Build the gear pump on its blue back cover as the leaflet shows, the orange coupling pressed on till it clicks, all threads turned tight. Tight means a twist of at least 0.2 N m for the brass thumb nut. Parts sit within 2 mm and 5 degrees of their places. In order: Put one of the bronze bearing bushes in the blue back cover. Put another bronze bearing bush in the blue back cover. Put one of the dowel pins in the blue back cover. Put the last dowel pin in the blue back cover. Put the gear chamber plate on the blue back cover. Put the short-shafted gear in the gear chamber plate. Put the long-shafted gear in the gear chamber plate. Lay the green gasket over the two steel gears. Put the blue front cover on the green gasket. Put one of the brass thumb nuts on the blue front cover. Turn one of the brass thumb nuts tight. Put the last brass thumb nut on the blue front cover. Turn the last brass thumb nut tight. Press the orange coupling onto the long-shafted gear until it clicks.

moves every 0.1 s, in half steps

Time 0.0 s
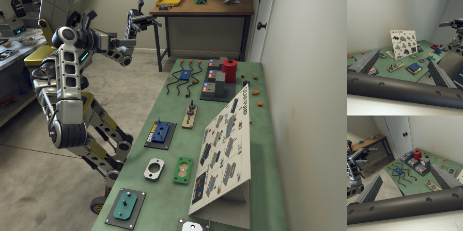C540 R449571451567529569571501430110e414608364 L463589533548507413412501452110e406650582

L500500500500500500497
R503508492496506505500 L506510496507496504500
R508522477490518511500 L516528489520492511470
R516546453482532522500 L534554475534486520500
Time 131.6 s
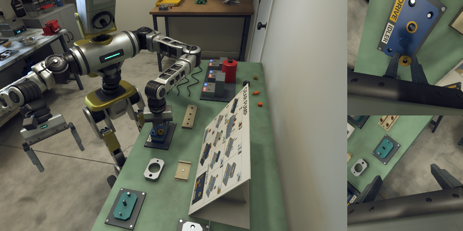C540 R407626353529588463421500439110e328606392 L475661414500600500600500502026e512605476

hold
hold
L498486499
L500462500500498500500
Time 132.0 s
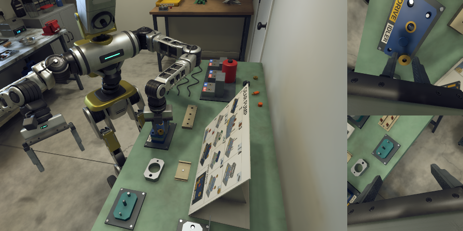C540 R407626353529588463421500439110e328606392 L475659414500600500600500502033e512604476

L515446505500490500500
L541444516503476499500
L572452530504460499500
L599464544506446502500
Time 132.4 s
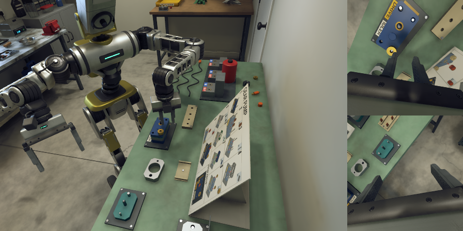C540 R407626353529588463421500439110e328606392 L486648418500600502597500523033e516599481

L611474554507436504500
L606482556507432504500
L597488556506430502503
L591492556506430502500
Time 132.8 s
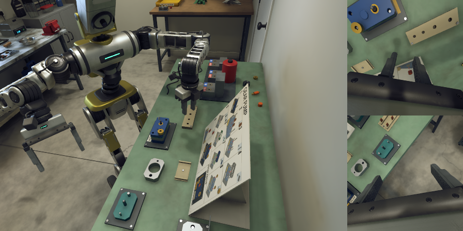C540 R407626353529588463421500439110e328606392 L508645430495600505574500567036e524597496

L585492554505430504500
L580494552504430506500
L576496551504430508503
L571498551502432507500
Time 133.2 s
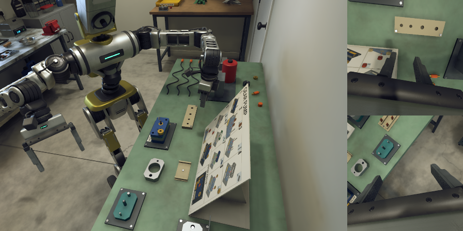C540 R407626353529588463421500439110e328606392 L525643441488599503531501595039e528598509

L571498551503432505500
L570498551502430507500
L566498549500430506504
L564498549498432506500
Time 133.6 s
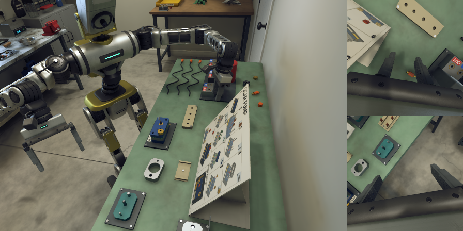C540 R407626353529588463421500439110e328606392 L538643451484599498486500599043e530598522

L564498549498432506500
L565500551498430506500
L563500551498430506504
L563500551496430505500
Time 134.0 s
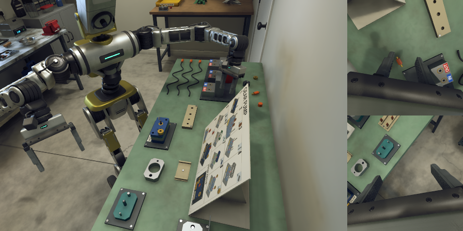C540 R407626353529588463421500439110e328606392 L552643461483598487439500579047e530599533

L563502551494432504500
L563502552494432504500
L562502554495430503504
L562502554495430503500e488494549
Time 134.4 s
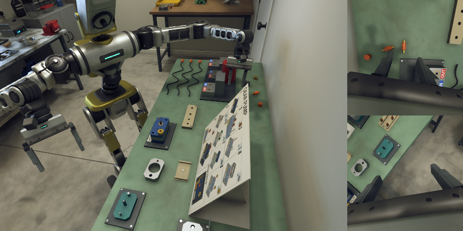C540 R407626353529588463421500439110e328606392 L565643473490597476408500539051e528600543

L563502557493430502500
L563502559494430500500
L563504563494432498500
L563506563494432498500
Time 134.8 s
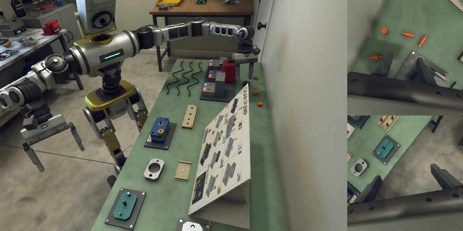C540 R407626353529588463421500439110e327605392 L578644485503595470401500489051e525599552

L564506568492430497500
L563508571492430497500
L563508576495430496500
L564512580495430496500
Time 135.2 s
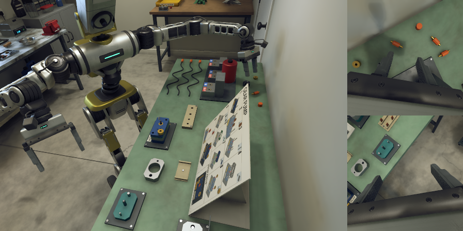C540 R407625353529588463421500439110e327605392 L594646502523593473423500436051e522599558

L565514585496430494500
L565520591497430495500
L561528596497432495500
L560538604498432493500
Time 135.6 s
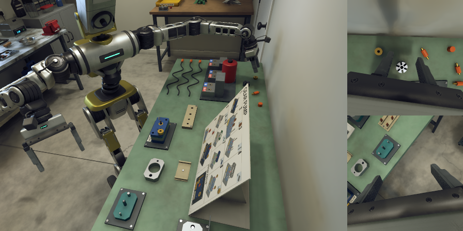C540 R407626353529588463421500439110e327605392 L605650519536592483458500409051e521600560

L551554601498434493500
L539574585500442494500
L525580559499456496500
L511570529501472496500
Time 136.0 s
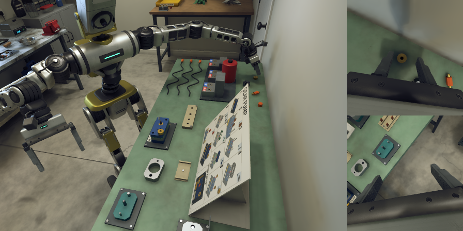C540 R407626353529588463421500439110e327605392 L614665538543590500501500400051e522603558

L503558509501486498500
L500550500
L500536500
L498518499
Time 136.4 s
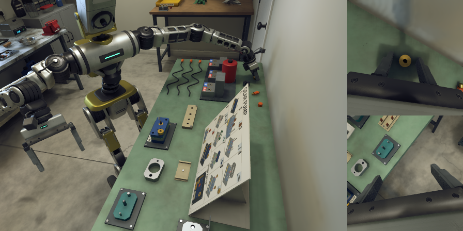C540 R407625353529588463421500439110e327605392 L614675539544590502505500400051e523606555

hold
hold
hold
L500500500500500500466
hold
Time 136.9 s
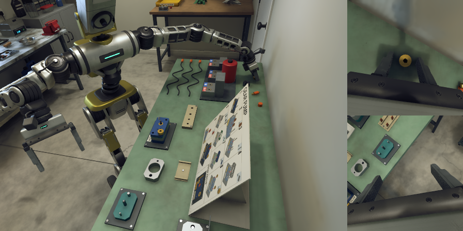C540 R407626353529588463421500439110e327605392 L614675539544590502505500400051e523606556

hold
hold
hold
hold
L501484498500500500490
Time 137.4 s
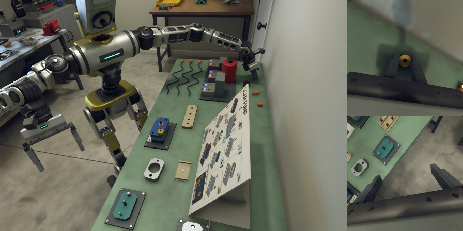C540 R407626353529588463421500439110e327605392 L614675539544590502505500400025e523606556

L499458496500504500500
L494430481500510500500
L478414457500518500500
L462418430500526500500
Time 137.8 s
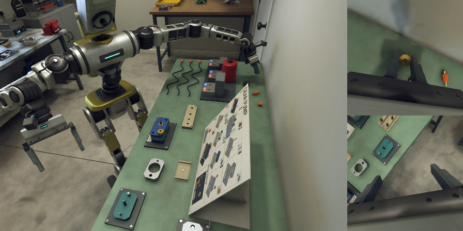C540 R407625353529588463420500439110e327605392 L612662534544590499498500400024e521602560

L446434410500532500500
L430454399500536500500
L421466396499540502500
L414476398499544502500
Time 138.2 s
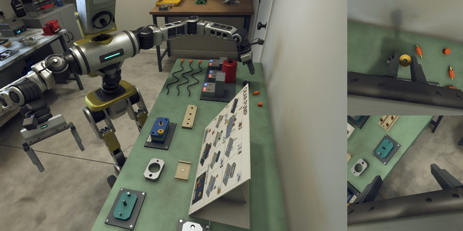C540 R407626353529588463420500439110e328605392 L596650512542590487469501405024e518600565

L409482400499546502500
L404488403499548502500
L401490406499550502500
L395494410500550500500
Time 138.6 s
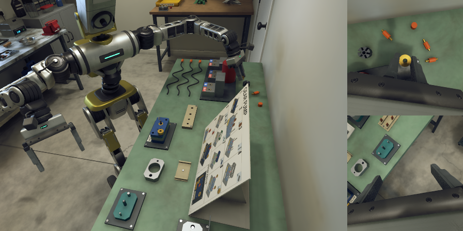C540 R407626353529588463420500439110e328605392 L576647492535590473438501422024e517599566

L392494411498552499500
L391496415499554502500
L388496418499554502500
Re501500498 L387498422499552502500e515498475
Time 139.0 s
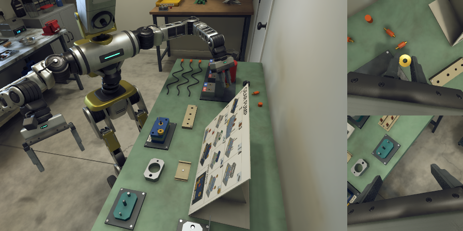C540 R407626353529588463420500439110e328605392 L553646474522590462413501451024e519600564

L386498426499552502500e520498471
L385498428500552500500e523500463
L382502431500552500500e525502456
L380500435499550502500e524502447
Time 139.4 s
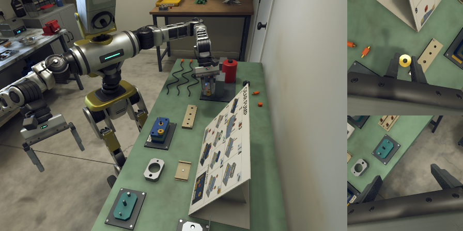C540 R407626353529588463420500439110e328606392 L528646459506590457401501487024e523600556

L377500438499548502500e525504437
L376502442499546502500e524506428
L377504446500542500500e523504423
L377506451500540500500e520504416
